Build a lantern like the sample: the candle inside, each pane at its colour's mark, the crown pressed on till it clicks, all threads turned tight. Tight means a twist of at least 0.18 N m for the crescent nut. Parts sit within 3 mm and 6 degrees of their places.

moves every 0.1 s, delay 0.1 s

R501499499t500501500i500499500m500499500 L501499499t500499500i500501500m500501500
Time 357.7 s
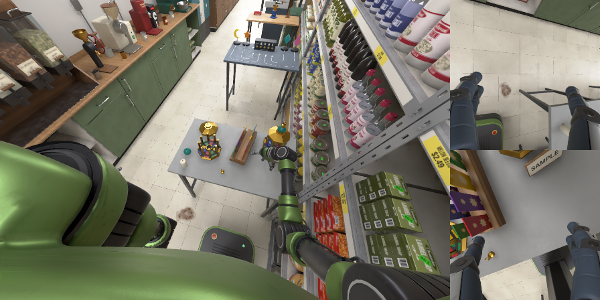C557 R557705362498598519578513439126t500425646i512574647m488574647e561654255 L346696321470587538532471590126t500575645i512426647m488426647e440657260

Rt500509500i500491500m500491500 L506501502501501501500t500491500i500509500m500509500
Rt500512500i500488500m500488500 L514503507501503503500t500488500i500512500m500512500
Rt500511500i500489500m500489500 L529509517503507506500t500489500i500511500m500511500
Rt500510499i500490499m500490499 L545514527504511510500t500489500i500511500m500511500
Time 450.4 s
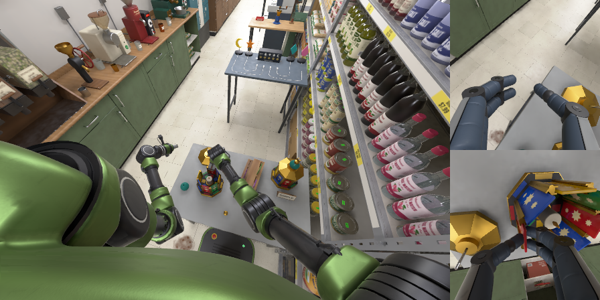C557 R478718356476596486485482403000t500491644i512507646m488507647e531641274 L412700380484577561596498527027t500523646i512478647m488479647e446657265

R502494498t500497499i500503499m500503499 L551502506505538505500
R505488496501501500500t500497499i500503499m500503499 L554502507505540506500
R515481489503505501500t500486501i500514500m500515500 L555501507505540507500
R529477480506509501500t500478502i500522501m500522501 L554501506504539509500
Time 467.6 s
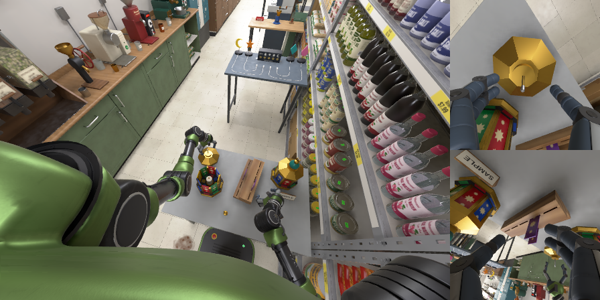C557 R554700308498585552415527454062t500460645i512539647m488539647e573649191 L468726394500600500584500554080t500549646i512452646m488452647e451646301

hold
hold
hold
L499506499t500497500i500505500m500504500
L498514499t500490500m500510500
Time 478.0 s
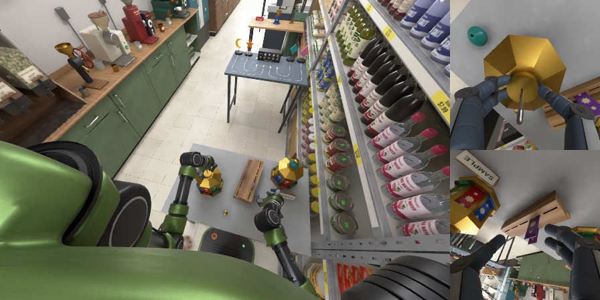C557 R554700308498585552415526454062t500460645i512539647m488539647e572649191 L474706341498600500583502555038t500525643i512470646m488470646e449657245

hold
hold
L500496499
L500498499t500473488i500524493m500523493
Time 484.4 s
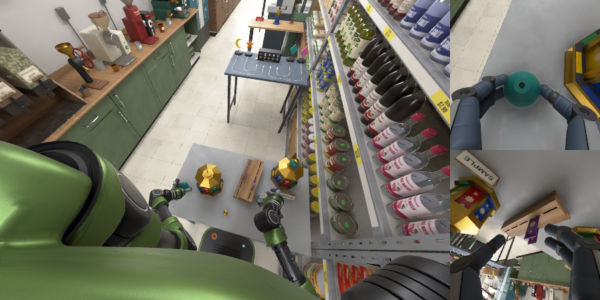C557 R554700308498585552415527454062t500460645i512539647m488539647e573649191 L431743334506579561599500490048t500530644i512466647m488464646e461656246

L500427499500497500500t500480495i500522495m500516497
L501419499500496500500t500481495i500521495m500515497
L501415499500495500500t500482496i500520496m500514498
L501414499500495500500t500483496i500519496m500513498
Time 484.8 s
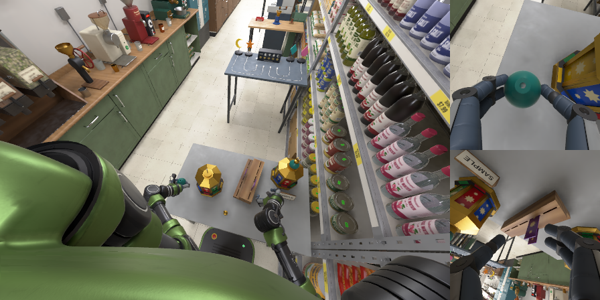C557 R554700308498585552415527454062t500460645i512539647m488539647e572649191 L431721334504579561600500493048t500531644i512467647m488464646e467654239

L500414499500495500500t500484496i500518496m500512498
L500415500501496500500i500517496m500511498
L501417502501496500500t500485496i500516496
L507427510501496499500t500485497
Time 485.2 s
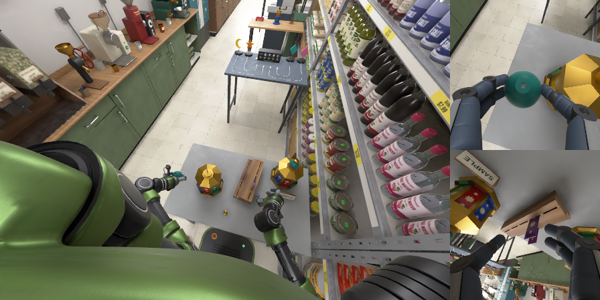C557 R554700308498585552415527454062t500460645i512539647m488539647e572649191 L431695334501579561600500498049t500531645i512467647m488465646e470653235

L515442523500495499500m500510498
L525461540500495499500
L534478555500495500500
L541489560501496500500
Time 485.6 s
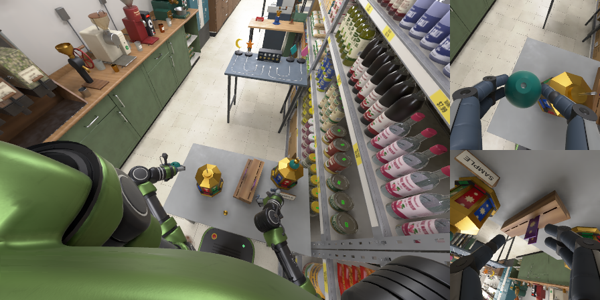C557 R554700308498585552415527454062t500460645i512539647m488539647e572649192 L435678341498579561600500504049t500532645i512467646m488465646e462655237

L546496556501496500500
L551498536501496499500t500485497i500515497
L555499507501495499500
L558500478501495499500
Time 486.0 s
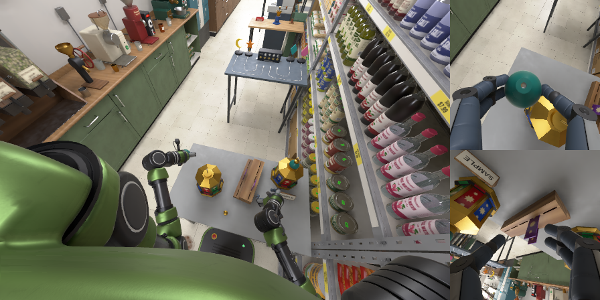C557 R554700308498585552415527454062t500460645i512539647m488539647e573649191 L449676357495579561600500508049t500532645i512467646m488465646e454656240

L559500457501495500500m500509499
L555505449501496500500
L547513452501497500500
L534520464501497499500t500487497i500514497
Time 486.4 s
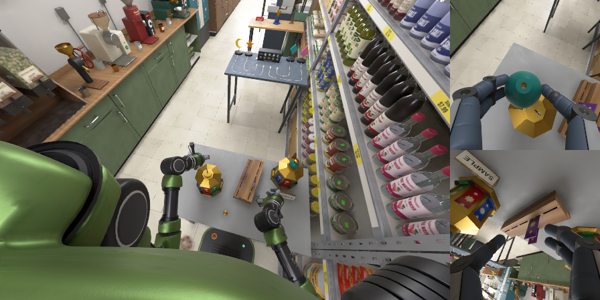C557 R554700308498585552415527454062t500460645i512539647m488539647e572649192 L466677346491579560599500514049t500532645i512467647m488465646e447652225

L520523479m500508498
L510520490
hold
L502506498500500500500t500486497m500509499
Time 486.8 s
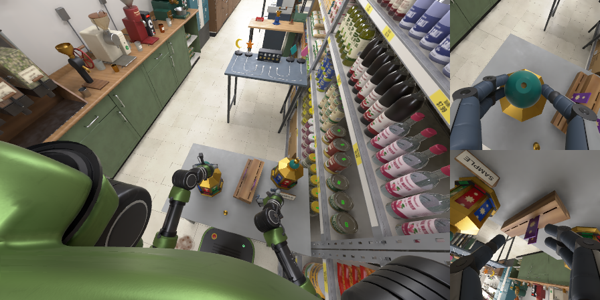C557 R554700308498585552415527454062t500460645i512539647m488539647e573649192 L474683340490579561599499516049t500532645i512467647m488465646e442649219

Lt500485497i500515497m500510499
L500501499i500516497
hold
Li500515497
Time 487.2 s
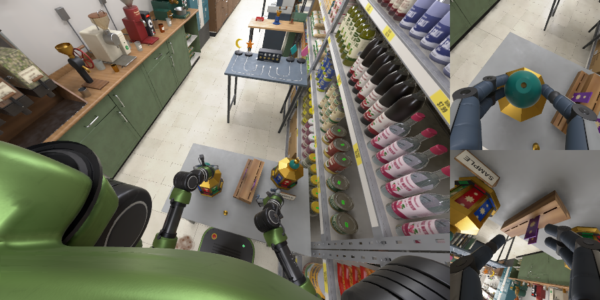C557 R554700308498585552415527454062t500460645i512539647m488539647e572649192 L474684339490579561599500516049t500532645i512467647m488465646e441649219

hold
Lt500487497i500514497m500508499
hold
L500500500
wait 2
L500501501
L501504502500500501500
L501507503
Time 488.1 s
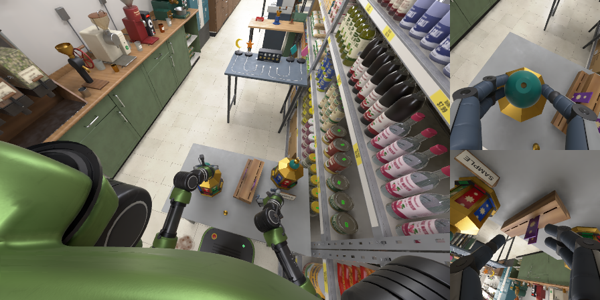C557 R554700308498585552415527454062t500460645i512539647m488539647e572649192 L474685340490579561599500516049t500532645i512467647m488465646e441649219

L502509503501500501500
L501510502
L501512501
L500514500
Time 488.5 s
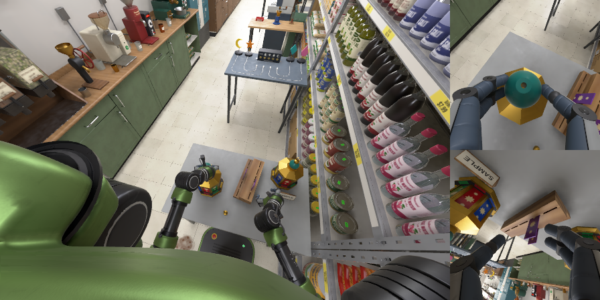C557 R554700308498585552415527454062t500460645i512539647m488539647e572649191 L474688340489578561599500516049t500532645i512467647m488465646e441649220

L500517499
L500521499
L500523499
L500523500
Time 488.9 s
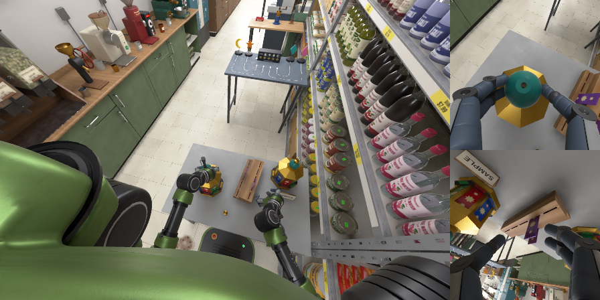C557 R554700308498585552415527454062t500460645i512539647m488539647e572649192 L474693341489578561599500516049t500532645i512467647m488465646e441649220

L500520500
L500516500
L500512499
hold
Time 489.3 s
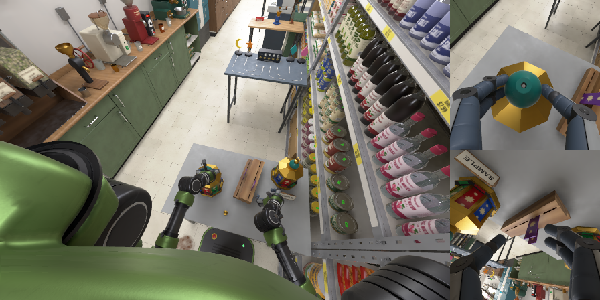C557 R554700308498585552415527454062t500460645i512539647m488539647e572649191 L474699341489578561599500516049t500532645i512467647m488465646e441649220

hold
hold
hold
R498505501502505501500 L499502500t500493499i500507499m500504500
R497511502504512501500 Lt500501500i500501500m500501500
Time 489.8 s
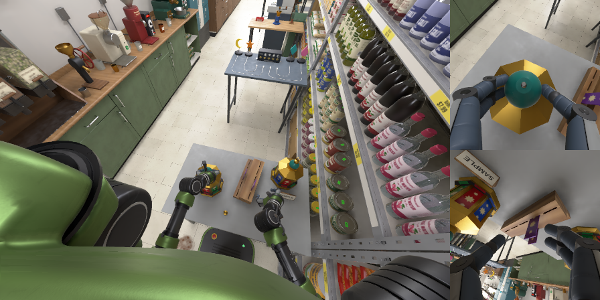C557 R554700308498585552415527454062t500460645i512539647m488539647e573649192 L474700340489578561599501516049t500532645i512467647m488465646e441649220

R494520505507523503500 Lt500502500i500499500m500498500
R492527507510532505500 L500502500t500502500i500497500m500497500
R490531509512537508500 Lt500503500i500496500m500496500
R489532509512538510500 L500500501t500509500i500492500m500492500
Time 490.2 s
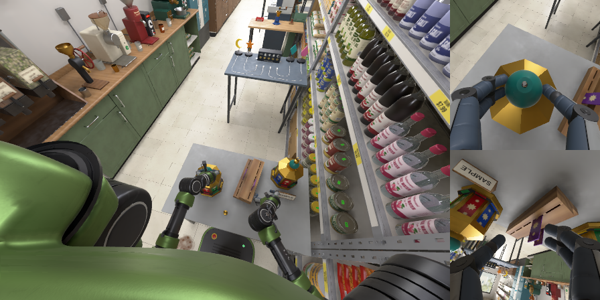C557 R552706310508581558406525477062t500460645i512539647m488539647e573652202 L474701340489578561599501516054t500535645i512465647m488463646e441649220

R489530508510537512500 L500493500t500509500i500492500m500495500
R488527506509535514500 L499485500i500495500
R486522502507532516500 L498474503
R483517498505529518500 L495468509499500500500
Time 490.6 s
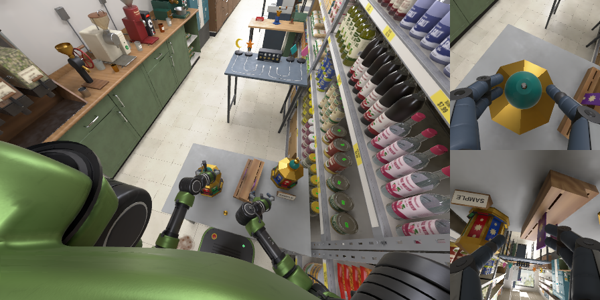C557 R549715312521576561402513517062t500460645i512539647m488539647e568656213 L474699340489578561599500516069t500544645i512457647m488457646e441649220

R480513494504527519500 L489472525
R478510492502526521500 L482482542498499499500
R476509491501527523500 L474495558497498499500
R474509490499527525500 L469504567496498499500
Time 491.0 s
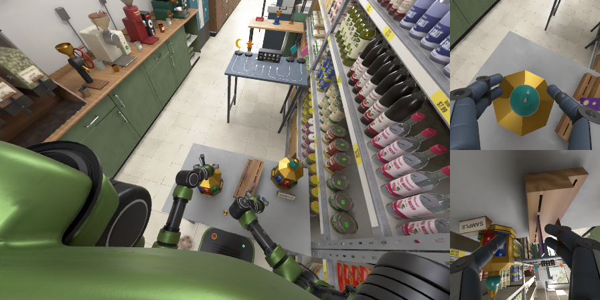C557 R543719311523578558411493545062t500460645i512539647m488539647e565657219 L471691349490579560599500517069t500544645i512457647m488457646e447653229

R472509490497528527500 L462509561496498499500
R471510489495530529500 L457511545496498498500
R469510488493532530500 L449512514496498498500
R468510487491534531500 L443512485496498498500
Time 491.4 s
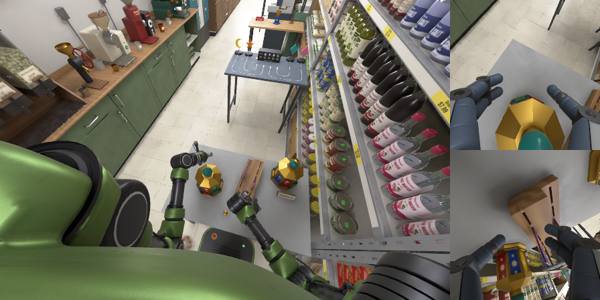C557 R535723307516585550434472570062t500460645i512539647m488539647e562657221 L459694365490582556598499519069t500544645i512457647m488457646e451657245

R467510486488535531500 L439512463
R466511486486536530500 L440512454497499499500
R465511486484538527500 L450510459497499499500
R466512486482539524500 L462508468
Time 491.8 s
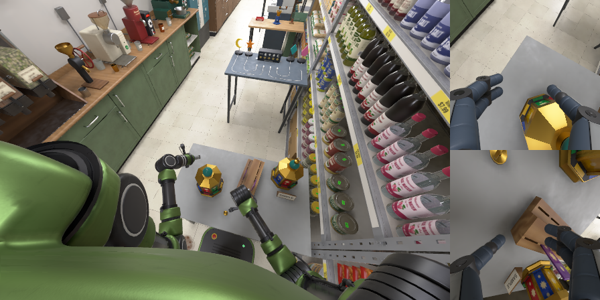C557 R525726303503594535475467591062t500460645i512539647m488539647e559658225 L441698356491584554598498520069t500544645i512457647m488457646e457656241

R465512487482541519500 L477505481498499500500
R465512487482542515500
R465512487483543510500
R465512486483544506500 L499499497
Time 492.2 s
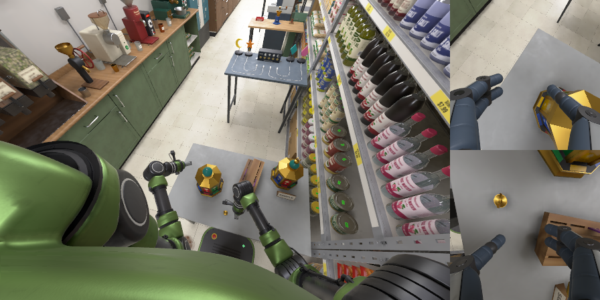C557 R514730298496598517522484596062t500460645i512539647m488539647e557658230 L433700350491585552598498521069t500544645i512457647m488457646e459656240

R468514486485542502500
R471515488488538499500
R479515490491528498500
R486513494495518498500
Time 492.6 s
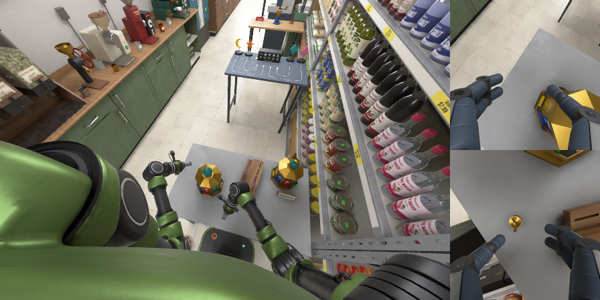C557 R504735294498600503561498579062t500460645i512539647m488539647e555657233 L433700350491585552598498521069t500544645i512457647m488457646e459656240

R493509496
hold
hold
hold
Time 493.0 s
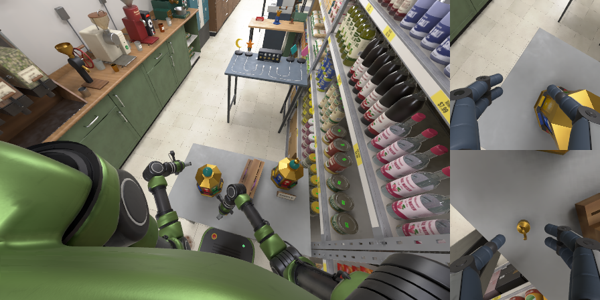C557 R501738293500600500570500572062t500460645i512539647m488539647e554657234 L433700350491585552598498521069t500544645i512457647m488457646e459656240

R501500499500500500500
hold
hold
R500499499
hold
L500499498
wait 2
R499506498t500505500i500495500m500495500
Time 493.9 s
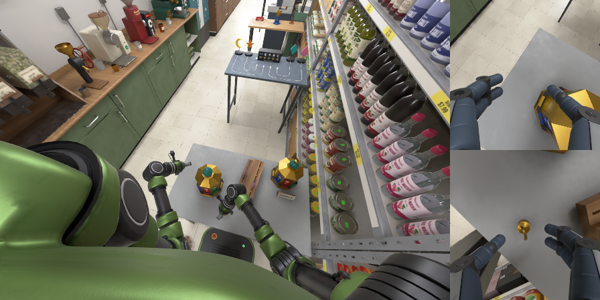C557 R502738293500600500570500572062t500460645i512539647m488539647e554657234 L433700350491585552598498521069t500544645i512457647m488457646e459656240

R498513498
R497521498t500505500i500495500m500495500
R497526498t500505500i500495500m500495500
R497524498t500505500i500495500m500495500
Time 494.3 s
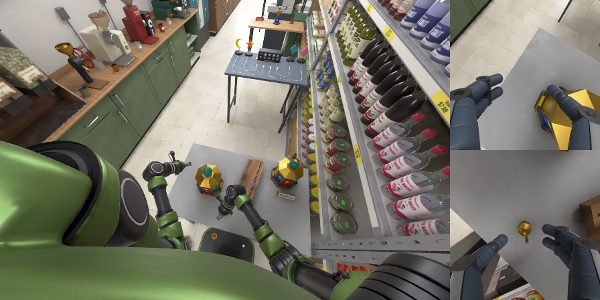C557 R501742293500600500570500572052t500465645i512534647m488534647e553657235 L433700350491585552598498521069t500544645i512457647m488457646e459656240

R498520498t500505499i500496499
Rt500520495i500485497m500485497
Rt500507499i500494499m500494499
R501502499t500496502i500502501m500502501
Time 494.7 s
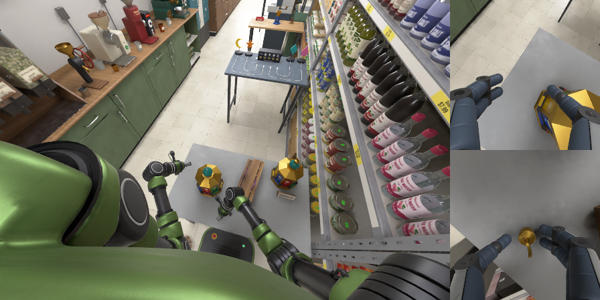C557 R500748292500600500570500572030t500478643i512524645m488525645e552657237 L433700349491585552598498521069t500544645i512457647m488457646e459656239

Rt500490503
Rm500505501
Rt500497500
Rt500504500i500496500m500496500
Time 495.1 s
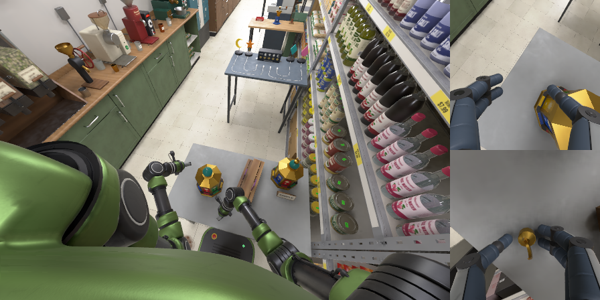C557 R500748293500600500570500572041t500470645i512529647m488528647e552657237 L433700350491585552598498521069t500544645i512457647m488457646e459656240

Rt500505500i500490500m500495500
Rt500507500
Ri500495500m500495500
Rt500505500i500497500m500495500
Rt500504500i500498500m500495500
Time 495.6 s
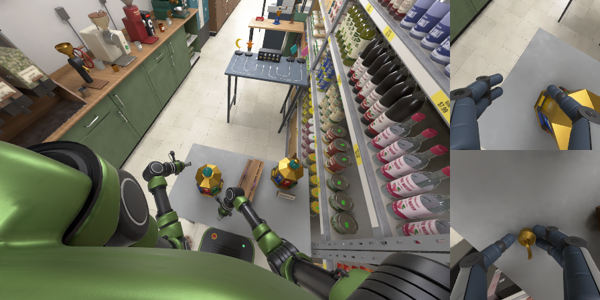C557 R500748293500600500570500572028t500477645i512520647m488523647e552657237 L433700350491585552598498521069t500544645i512457647m488457646e459656240

Rt500517494i500486496m500488496
Rt500532483i500473488m500475489
R500499499t500534479i500470486m500472487
R500493499t500526486i500476489m500478491
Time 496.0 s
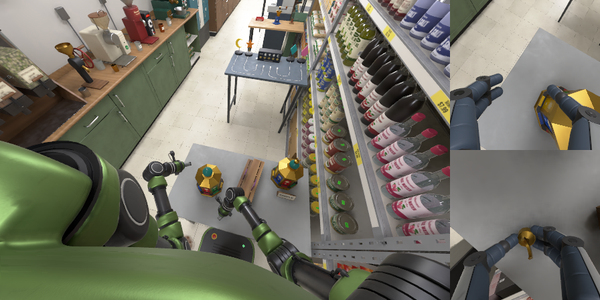C557 R500748293500600500570500572015t500484643i512517646m488517645e552657237 L433700350491585552598498521069t500544645i512457647m488457646e459656239

R499484500501501501500t500519492i500480492m500483494
R499467502504500504500t500513495i500484494m500486495
R498450503508500507500t500510497i500486495m500489496
R497435506513500511500
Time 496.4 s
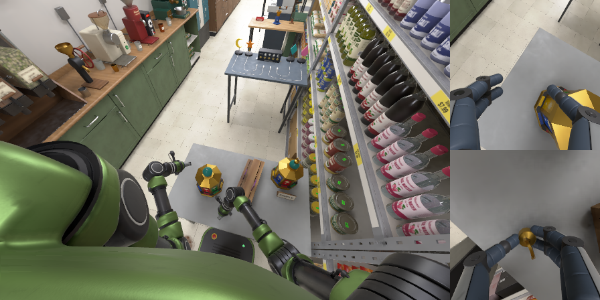C557 R500743293498600502570500572016t500484643i512517646m488517646e555657233 L433700349491585552598498521069t500544645i512457647m488457646e460656239

R496425507517500514500t500510497m500490497 L501499498
R495420509519500515500t500510497i500488496m500492497
R494417510519500515500t500509497i500489496m500493498
R494416511517500514500t500508497i500491497m500495498
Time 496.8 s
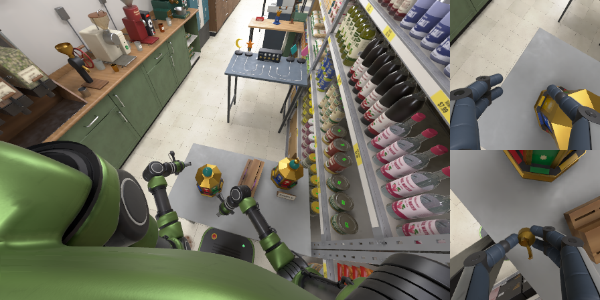C557 R498721296484597518570498571017t500483644i512516646m488517646e561657222 L433700350491585552598498521069t500544645i512457647m488457646e459656240

R493416512515500512500t500506498i500493498m500496499
R493416512512499510500t500505499m500497499
R492417514509500507500t500504499i500493498
R490422517i500494498m500497499
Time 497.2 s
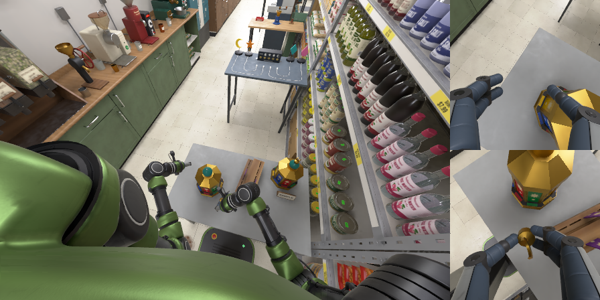C557 R496695300472590533570496571018t500482645i512517646m488517646e562657219 L433700350491585552598498521069t500544645i512457647m488457646e459656240

R486430524502500500500t500503499i500495498m500498499
R479446538498500497500i500496499m500499500
R471463551495500494500t500502500i500497499m500500499
R465480563491500491500t500503499i500496499
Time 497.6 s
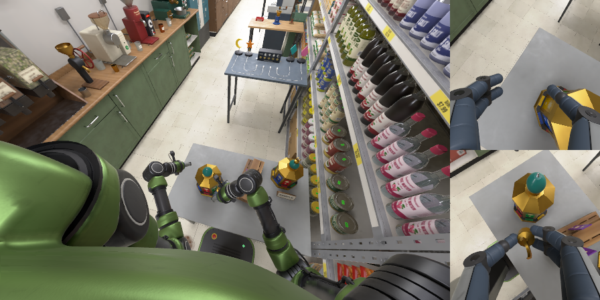C557 R491674309471589535570495571019t500481645i512517646m488517646e554657235 L433700350491585552598498521069t500544645i512457647m488457646e459656240

R461491570488500489500m500499500
R461501570485500487500
R463509565482500485500t500506498i500494498m500496500
R472524550481499485500m500496499
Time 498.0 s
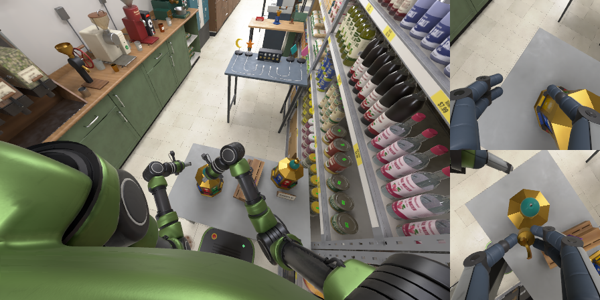C557 R480672329483596522570496572019t500481645i512517647m488518646e538649262 L433700349491585552598498521069t500544645i512457647m488457646e460656239

R480537534481499485500i500493498m500495499
R490540518485500489500t500505499i500494498m500497499
R496534507490500492500t500503499i500495498m500498499
R500521501t500502500i500496499m500499500
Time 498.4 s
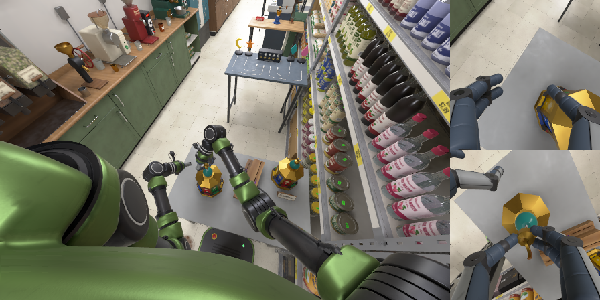C557 R473683340498600503569499573018t500481645i512516646m488517646e529639277 L434700349491585552598498521069t500544645i512457647m488457646e460655238

Rt500502500i500497499
R501503498t500501500m500501500
R501501498500500500500i500498499
hold
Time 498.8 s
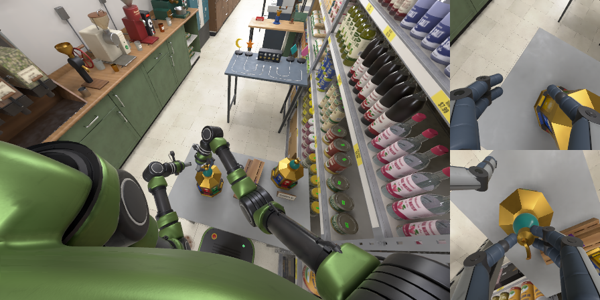C557 R473687340500600500569500573020t500480646i512516646m488518646e528638278 L433700349491585552598498521069t500544645i512457647m488457646e460656239

Rt500501500i500499500
hold
R501500498
R502502498
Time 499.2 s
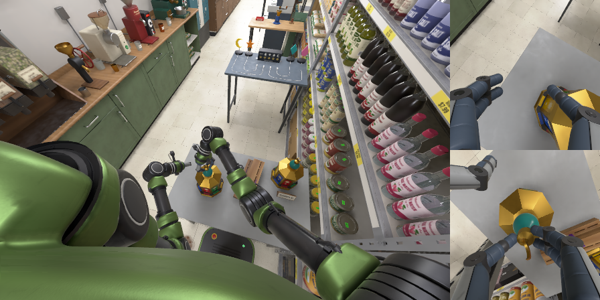C557 R473687340500600500569500573021t500480646i512517647m488519646e529638278 L433700349491585552598498521069t500544645i512457647m488457646e460656239

R502504497
R502506498
R502507498
R501507498
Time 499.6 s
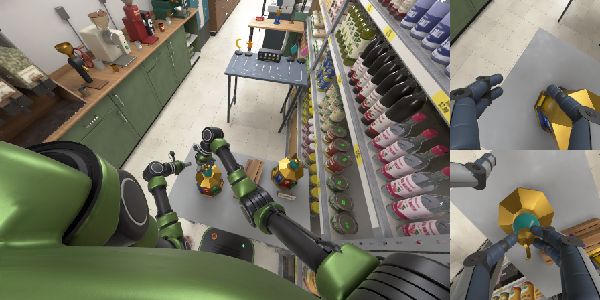C557 R473688340500600500569500573021t500480646i512517647m488519646e529638278 L433700349491585552598498521069t500544645i512457647m488457646e460656239

R501506498
R501505498500502500500
R501503498500514500500
R500502498500527500500
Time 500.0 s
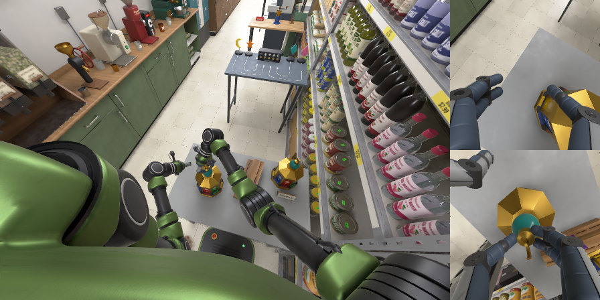C557 R474690340500600500569500572021t500480646i512517647m488519646e529639277 L433700349491585552598498521069t500544645i512457647m488457646e460656239

R500500498500539500500
R500500498500544500500
R500499498500547501500
R500499498500547501500
